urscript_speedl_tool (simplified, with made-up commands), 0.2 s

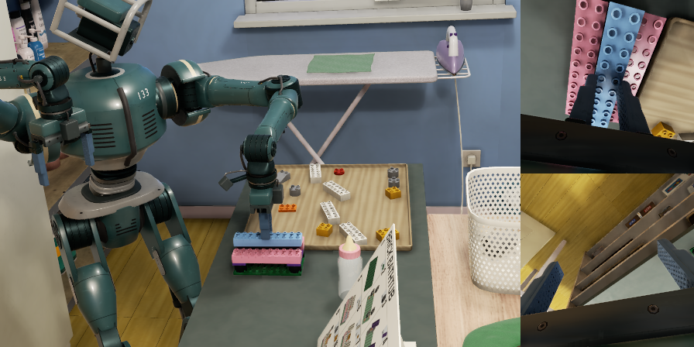R -451 619 1513, 0 100 -1, 62 1 78, 110. L -47 853 1625, 1 100 1, 15 -1 99, 24. Base. Camera 945, -3 40 92, 100 7 0

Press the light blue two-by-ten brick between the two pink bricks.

right: speedl(in_tool([0.000, 0.000, 0.000, 0.00, 0.00, 0.00]), a=5)
right: rq_move(0)
left: speedl(in_tool([0.001, -0.003, 0.026, 0.00, 0.00, 0.00]), a=5)
left: rq_move(227)
set_base([0.000, 0.000, 0.00])
